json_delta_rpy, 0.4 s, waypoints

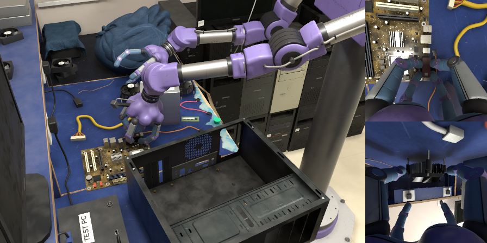R 819 -179 850, 81 44 -38, -11 75 66, 140, tips 0 -80 179, 81 0 179, 0 80 179, -80 0 179. L 830 97 791, 32 -9 -94, 75 -57 32, 33, tips 0 26 178, 23 -1 178, 1 -26 178, -23 1 178. Camera 845 1130 1681, -14 -76 -63, -98 17 0

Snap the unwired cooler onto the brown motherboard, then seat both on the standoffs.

{"right": {"position": {"x": 0.5, "y": 0.0, "z": 4.3}, "rotation": {"roll": -0.6, "pitch": 2.6, "yaw": -1.5}, "thumb": {"thumb_x": 0.0, "thumb_y": 0.1, "thumb_z": 0.0}, "index": {"index_x": -0.4, "index_y": -0.1, "index_z": 0.0}, "middle": {"middle_x": 0.0, "middle_y": 0.1, "middle_z": -0.1}, "ring": {"ring_x": 0.2, "ring_y": 0.0, "ring_z": -0.3}}, "left": {"position": {"x": 0.3, "y": 0.0, "z": 0.5}, "rotation": {"roll": -0.4, "pitch": -0.1, "yaw": 0.1}, "grip": 0.09, "thumb": {"thumb_x": 0.0, "thumb_y": -16.7, "thumb_z": -9.1}, "index": {"index_x": -18.1, "index_y": 6.0, "index_z": -9.6}, "middle": {"middle_x": -6.4, "middle_y": 27.1, "middle_z": -16.6}, "ring": {"ring_x": 18.5, "ring_y": -5.9, "ring_z": -9.7}}}
